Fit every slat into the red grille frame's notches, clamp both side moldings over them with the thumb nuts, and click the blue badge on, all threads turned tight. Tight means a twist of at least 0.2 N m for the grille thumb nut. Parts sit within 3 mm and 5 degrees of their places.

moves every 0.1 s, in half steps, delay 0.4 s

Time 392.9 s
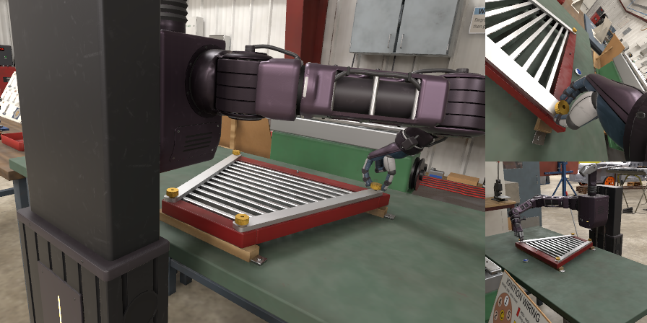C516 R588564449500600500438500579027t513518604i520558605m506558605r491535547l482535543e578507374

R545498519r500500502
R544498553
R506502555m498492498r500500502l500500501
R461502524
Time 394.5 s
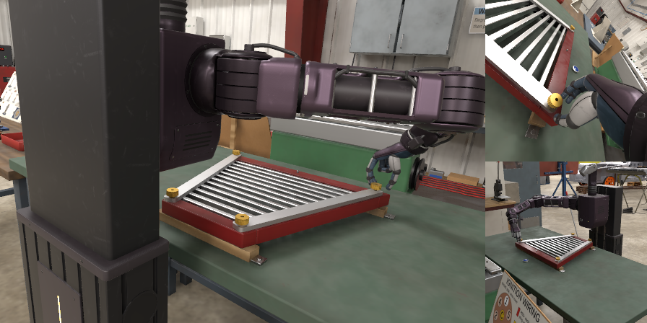C516 R592564453499600500438499579029t513519604i520561605m505561606r492534555l482533550e578507379

R564500523t501502500e509500550
R550500554
R506502555t499499500m499493499
R460502523
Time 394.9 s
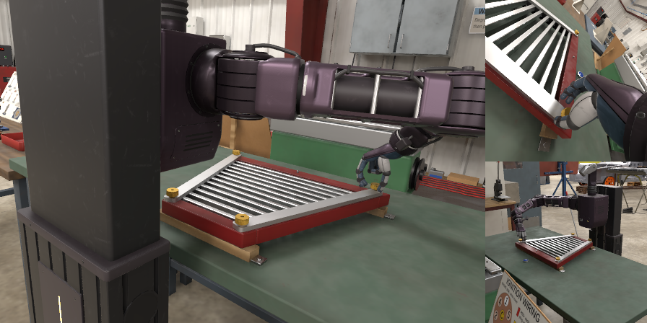C516 R585564446500600501438500579030t512517604i520560605m505560605r492534555l482533550e577507370

R438498484
R454496454
R485496441t508505500
R528496471t506507500
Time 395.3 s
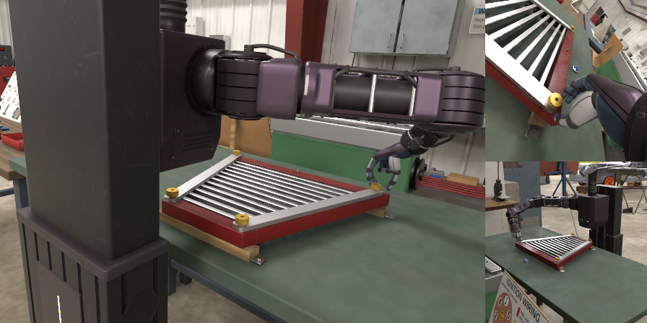C516 R592564453499600500438500579029t513519604i520561605m505561605r492534555l482533550e578507379

R564500523t502502500e509500550
R550502554t500501500
R506502555
R460502523
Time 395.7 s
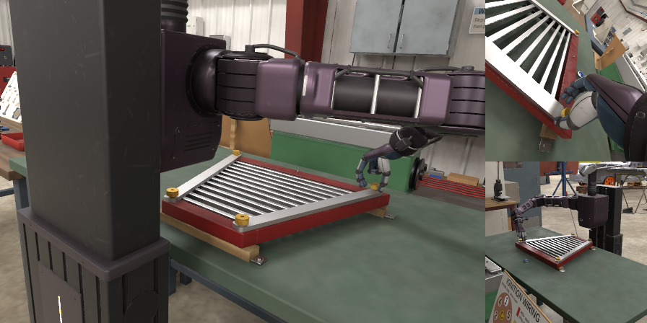C516 R585564446500600501438500579031t511517605i520560605m506560605r492534555l482533550e577507370

R438496484
R454496454
R484498440t508505500
R528498471t506506500
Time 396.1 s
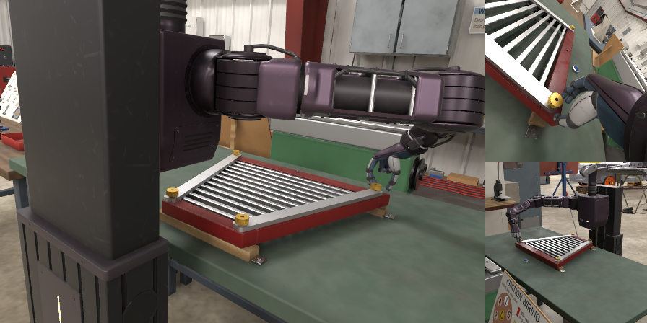C516 R592564453499600500438500579029t513519604i520561605m506560605r492534555l482533550e578507379

R566500521t501502500e509500550
R550502554
R506502555t499499500
R460502523
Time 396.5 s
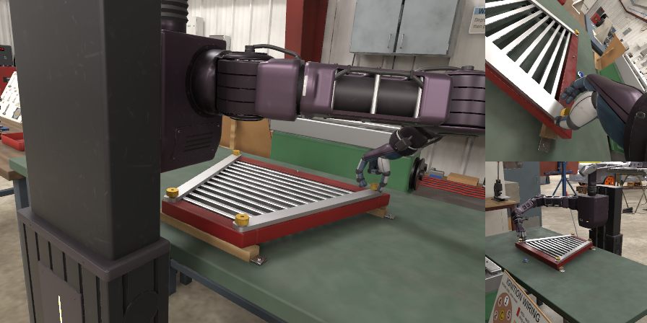C516 R585564446500600501438500579030t512517605i520560605m506560605r492534555l482533550e577507370

R438496484
R456496455
R485498441t508506500
R528498471
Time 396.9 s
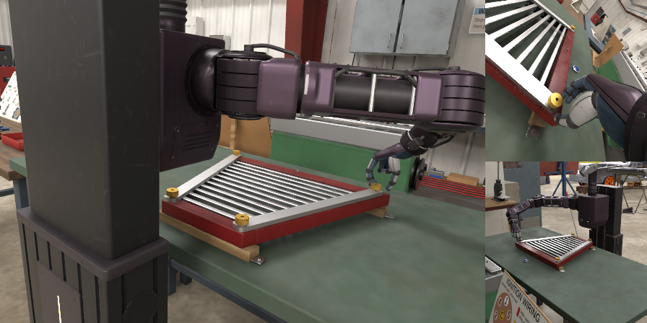C516 R592565453499600500438500579029t513519605i520561605m506560605r492534555l482533550e578507379

R563500522t501502500e511498551
R550500554
R507502556
R461502521
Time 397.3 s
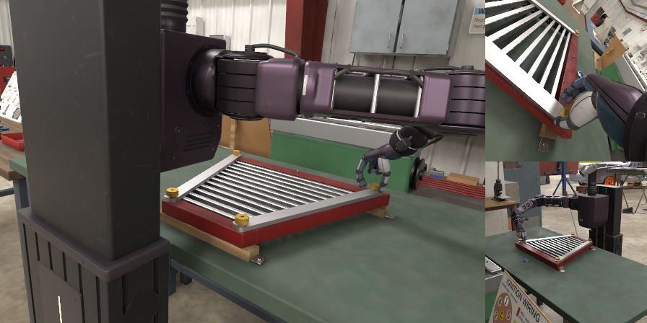C516 R585564446500600501438500579031t512517605i520560605m506560605r492534555l482533550e577507370

R438498484
R454496454
R484496443t508505500
R527496472
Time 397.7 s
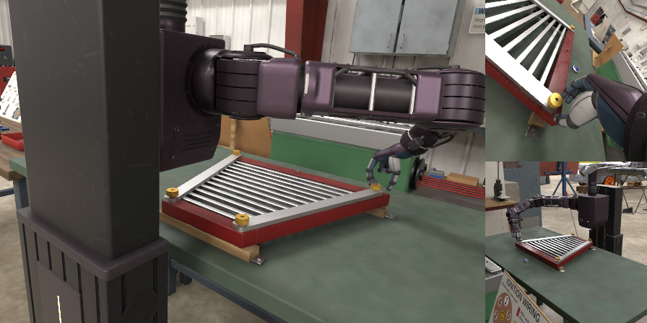C516 R592565453499600500438499579029t513519605i520561605m506560605r492534555l482533550e578506379

R566500521t501502500
R550502554
R506504555t499500500e507496549
R461502521
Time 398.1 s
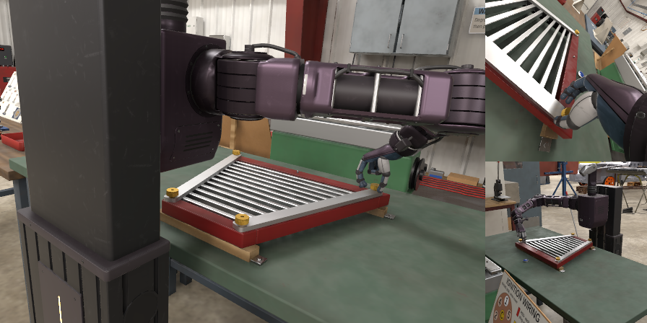C516 R585564446500600501438500579030t512517605i520560605m506560605r492534555l482533550e577506370

R438496484
R454496454
R484498440t508504500
R527498472t506506500
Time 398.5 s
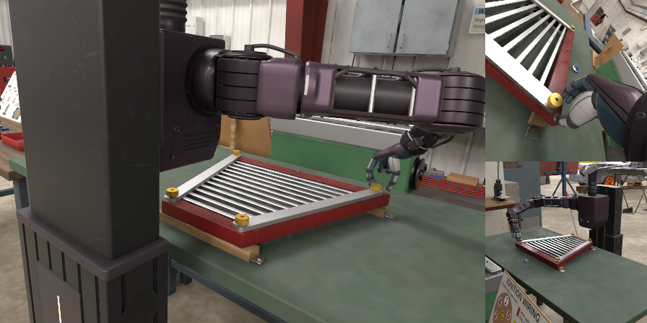C516 R592565453499600500438500579029t513519605i520561605m506560605r492534555l482533550e578507379

R566500521t502502500
R550500554t500501500
R504502554
R460500523e502490504
